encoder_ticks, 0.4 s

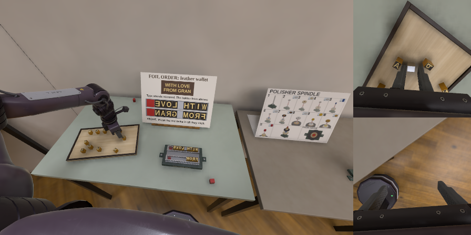R joints 6 16 69 98 1 -114 -48, 223 -640 86, 0 0 -100, -39 -92 0, 110. L joints 98 62 -125 86 -62 5 -110, 474 417 38, 0 0 -100, -70 -71 0, 24. Torso joints 797. Base. Head 11 49. Camera 131 15 655, 64 13 -75, 20 -98 0
2114,2225,2837,3161,2060,748,1499,110,3157,2752,622,3023,1348,2110,794,24,797,0,0,2048,2178,2602

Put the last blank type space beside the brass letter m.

2114,2225,2836,3160,2060,748,1499,110,3156,2750,622,3022,1348,2110,795,0,797,0,0,2048,2176,2602
